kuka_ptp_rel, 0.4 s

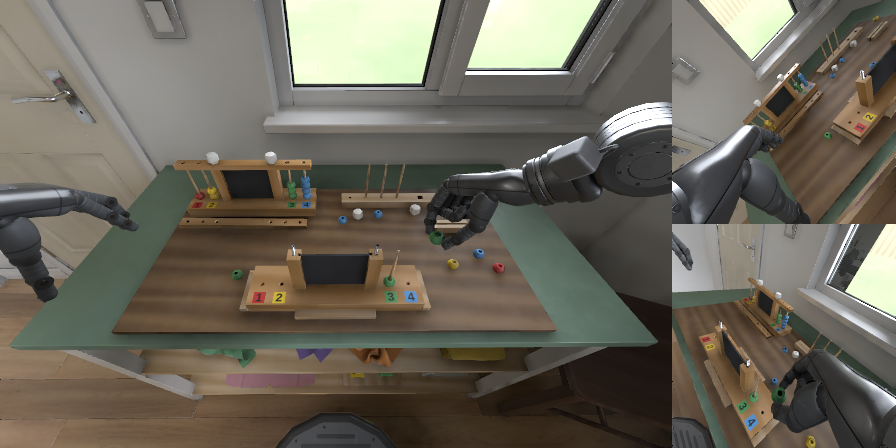R joints 127 70 -102 124 107 -55 31, 414 -168 194, -18 30 -94, 86 50 0, 9, tips 15 30 124, 16 63 125, 7 44 67, -10 42 60, -22 41 55. L joints 113 93 -69 133 97 -83 27, 355 333 223, 0 0 -100, -97 26 0, 96, tips 15 12 123, 21 -106 124, 4 -106 125, -13 -107 122, -28 -104 102. Torso joints 184. Base. Head 0 37. Camera 159 0 487, 69 0 -72, 0 -100 0

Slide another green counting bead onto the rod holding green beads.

R: PTP_REL {A1 -1.72, A2 -7.14, A3 -1.49, A4 1.86, A5 -7.52, A6 4.81, A7 10.42}
R: GRIP(0.0)
L: PTP_REL {A1 -0.07, A2 -0.03, A3 -0.05, A4 0.04, A5 -0.08, A6 0.05, A7 0.05}
